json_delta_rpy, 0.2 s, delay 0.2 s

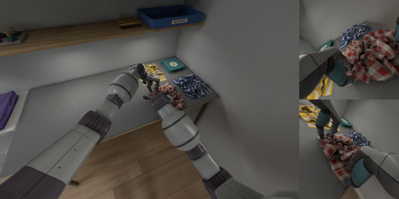R 643 -164 822, 3 -1 -100, 73 -68 3, 23, tips 21 30 154, 30 74 154, 6 72 155. L 853 -108 822, 0 -4 -100, -45 89 -3, 20, tips 22 -34 154, 30 -72 155, 6 -78 154. Base. Head -6 49. Camera 159 -7 1494, 66 -7 -75, -10 -100 0

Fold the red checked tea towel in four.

{"right": {"position": {"x": 0.1, "y": 0.2, "z": -0.6}, "grip": 0.12, "index": {"index_x": 0.0, "index_y": -3.2, "index_z": 0.1}, "middle": {"middle_x": 0.0, "middle_y": -3.2, "middle_z": 0.1}}, "left": {"position": {"x": -0.2, "y": -0.1, "z": -0.7}, "grip": 0.00, "thumb": {"thumb_x": 0.0, "thumb_y": -1.7, "thumb_z": 0.1}, "index": {"index_x": 0.0, "index_y": 3.8, "index_z": -0.3}, "middle": {"middle_x": 0.0, "middle_y": 2.4, "middle_z": 0.1}}}
